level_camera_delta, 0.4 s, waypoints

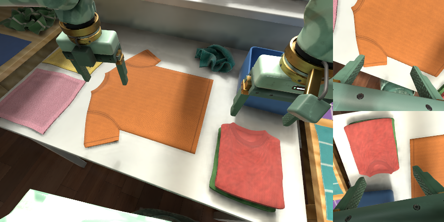R 192 280 171, 0 100 -1, -97 0 23, 93. L -160 309 301, 0 100 0, 99 0 -12, 92. Base. Head 12 57. Camera 502, 0 84 54, 100 0 0

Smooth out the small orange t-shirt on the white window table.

R439550503501505500484 L471543460500488501484
